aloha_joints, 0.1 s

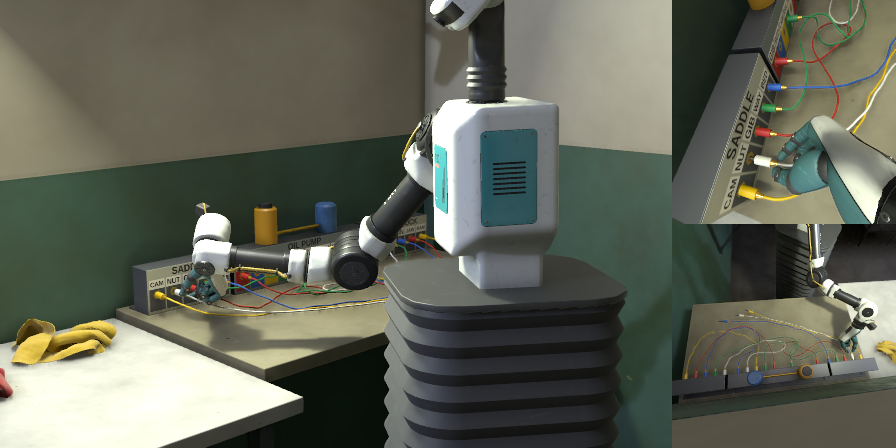R joints 27 25 69 -13 -84 161, 520 -566 870, 67 -37 -64, -72 -50 -47, 2, tips 15 35 125, 16 59 126, 6 43 72, -10 40 64, -21 39 58. Torso joints 360. Base. Camera 455 1512 1442, -13 -97 -20, -99 13 -1
[0.474, 0.433, 1.212, -0.232, -1.473, 2.805, 0.02, 0.015, 0.035, 0.125, 0.016, 0.059, 0.126, 0.006, 0.043, 0.072, -0.010, 0.040, 0.064, -0.021, 0.039, 0.058, 0.360, 0.000, 0.000, 0.000]

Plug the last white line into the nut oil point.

[0.481, 0.433, 1.203, -0.232, -1.470, 2.804, 0.00, 0.016, 0.044, 0.122, 0.017, 0.052, 0.123, 0.006, 0.043, 0.073, -0.010, 0.040, 0.065, -0.021, 0.039, 0.059, 0.360, 0.000, 0.000, 0.000]
